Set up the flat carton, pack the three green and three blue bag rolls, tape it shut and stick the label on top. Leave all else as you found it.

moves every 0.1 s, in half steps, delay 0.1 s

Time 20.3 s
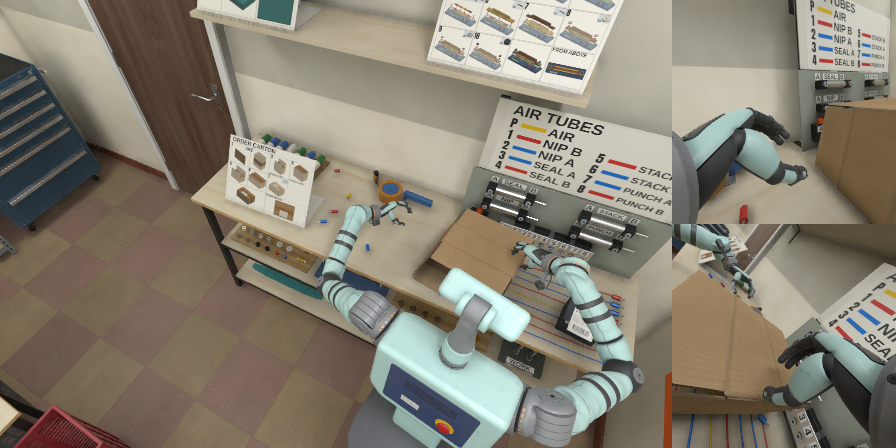C550 R640778433484593532472465589035t513518604i518564605m503567605e678775338 L557798498579558481449546427043t513489605i517433605m504433605e482803426

R531514478491546551500 L556524458524506474500
R527522479491546551500t500496501 L556524458523506476500
R524532481491548551500e492544462 L551522461523504478500
R522542482491548553500e485554464 L530512475515502487500
R518554483491546553500
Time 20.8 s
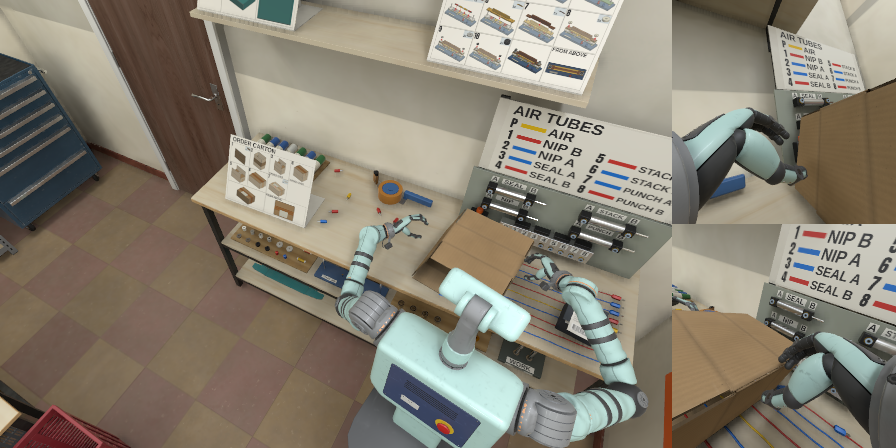C550 R647785428454580538532475591044t512511605i518568605m503567605e679784325 L571804488590543489459570442043t513489605i517433605m504433605e497818415

R511574488490546551500 L500498498
R504584493490544547500 L503502496498502498500
R482580510497526532500 L522526482498504498500
R459564528503508515500 L539542467498506498500
R459536530 L539528467e533516476
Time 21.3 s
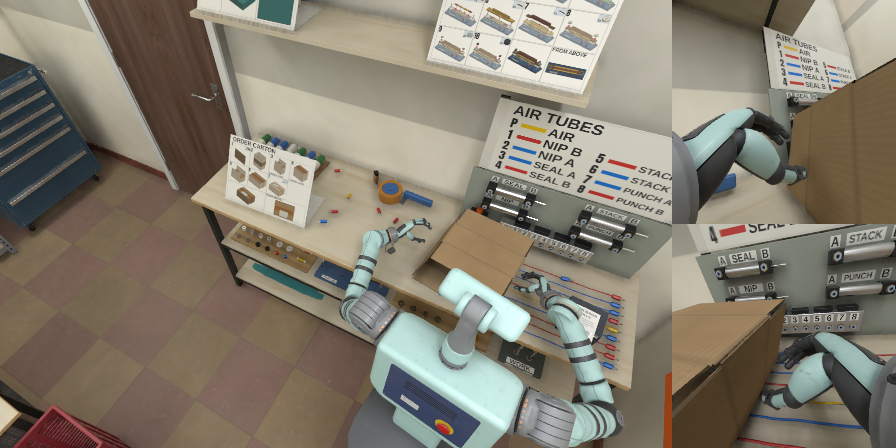C550 R646805429440561552566500575044t512511605i518568605m503567605e670802318 L575809485590541487459571443043t513489605i517433605m504433605e501821413

R469512522 L530506475
R479502514 L520492482
R484498509 L513488484
R487494505 L509486487
R491492504 L508484491498500500500t503500500
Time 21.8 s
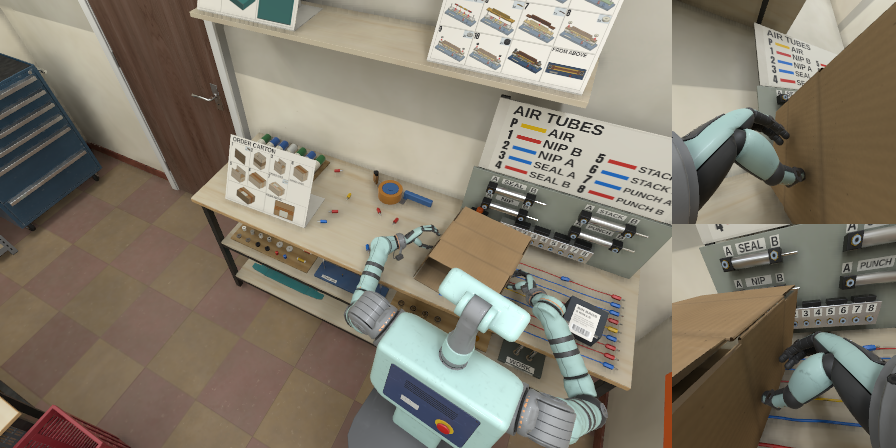C550 R640809434440561552566500575044t512511605i518568605m503567605e663807324 L581810480590541486459571443044t510489604i517433605m504433605e505823408

R495482503499500506500 L507474495494502501500t505500500
R496468501495500513500t503500500 L507466495487504503500t506499500
R500456500487500524500i501499501 L507456493474506509500t507499501i501499501
R502448498480498537500t505499500 L510446492463510513500t508499501
R504450499477500542500 L512446490456510513500t509499501i502499501
